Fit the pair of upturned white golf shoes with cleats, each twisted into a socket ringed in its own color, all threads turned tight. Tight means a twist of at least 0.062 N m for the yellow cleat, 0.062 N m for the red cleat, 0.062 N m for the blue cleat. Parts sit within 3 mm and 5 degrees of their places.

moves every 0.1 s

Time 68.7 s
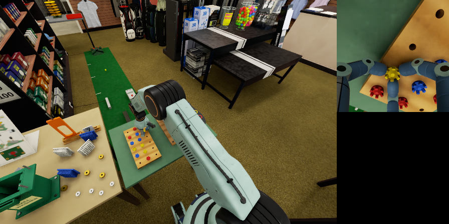C550 R457689366500600500417500445021t500481633i516509633m484509633e497568317

R500502500t500502498i496498497m504498497
Rt500505497i492495495m507496495
Rt500508495i489493493m509495493
Rm509495494
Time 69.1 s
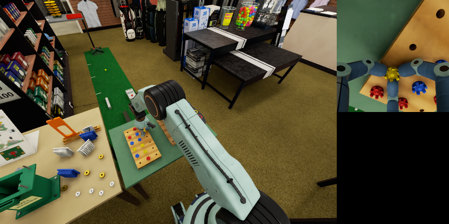C550 R458689366500600500417500445018t500482632i515509632m486508631e497568317

R500497500
R500492500
R500483500500498501500
R500474501500495501500
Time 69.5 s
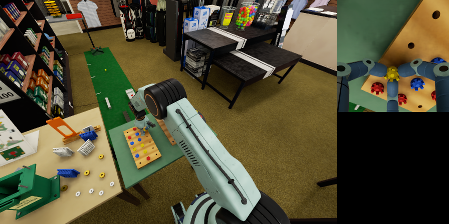C550 R458686365500600500417500444018t500482631i515509632m486508631e498565316

R503464502500494500500
R506456503500495499500
R513451506500495500500
R521452510500495500500
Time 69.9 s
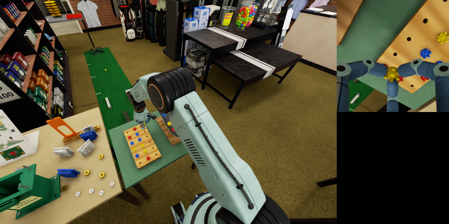C550 R460670366500600500422500438018t500482631i515509632m486508631e503553312

R531458515499495500500
R539467519499495500500
R546478521500495500500
R549486523500494499500
